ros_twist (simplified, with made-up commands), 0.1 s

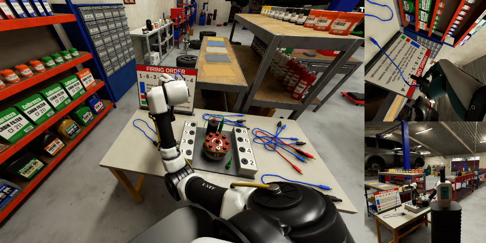R 580 -294 351, 53 -77 -36, 82 57 -1, 6, tips 16 32 123, 16 62 125, 7 45 63, -10 43 56, -22 42 51. Base. Head -30 42. Camera 78 -44 651, 62 -37 -69, -50 -87 1

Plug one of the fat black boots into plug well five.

twist: {linear: {x: -0.149, y: -0.020, z: -0.166}, angular: {x: 0.06, y: 0.09, z: 0.14}}
gripper: {position: 0.000}
thumb: {thumb_x: 0.000, thumb_y: 0.000, thumb_z: 0.000}
index: {index_x: 0.000, index_y: 0.000, index_z: 0.000}
middle: {middle_x: 0.000, middle_y: 0.000, middle_z: 0.000}
ring: {ring_x: 0.000, ring_y: 0.000, ring_z: 0.000}
little: {little_x: 0.000, little_y: 0.000, little_z: 0.000}
cmd_vel: {linear: {x: 0.000, y: 0.000}, angular: {z: 0.00}}
head: {pan: 0.00, tilt: 0.00}
